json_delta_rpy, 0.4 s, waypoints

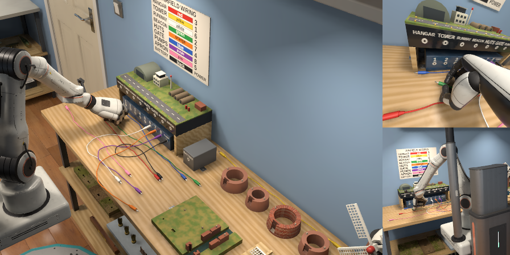R 592 304 4, 27 27 -92, 84 -54 9, 0, tips 25 52 154, 27 77 157, 9 64 89, -15 61 80, -31 59 72. Base. Camera -134 -1266 1181, 48 65 -59, 80 -60 0

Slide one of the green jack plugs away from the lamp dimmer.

{"arm": {"position": {"x": -14.9, "y": 18.8, "z": 1.2}, "rotation": {"roll": 0.5, "pitch": 0.5, "yaw": 15.7}, "thumb": {"thumb_x": 1.0, "thumb_y": 14.0, "thumb_z": -6.0}, "index": {"index_x": 2.7, "index_y": -13.1, "index_z": -6.1}, "middle": {"middle_x": 0.0, "middle_y": -0.2, "middle_z": 0.0}, "ring": {"ring_x": -0.4, "ring_y": 0.6, "ring_z": -0.4}, "little": {"little_x": 0.9, "little_y": -0.3, "little_z": 0.6}}}
